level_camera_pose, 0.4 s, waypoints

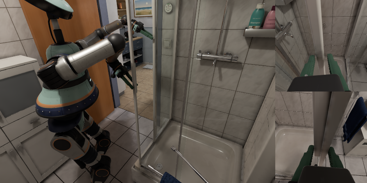R -47 406 820, 62 65 -44, -58 0 -82, 33. L 93 155 1063, 79 50 -37, -42 -1 -91, 28. Camera 1408, -3 48 88, 100 6 0
R488601455562565456442500418033 L523539516579550463458499409028

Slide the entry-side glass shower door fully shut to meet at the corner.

R485601456561567457443500418051 L523539516579549463458498409000
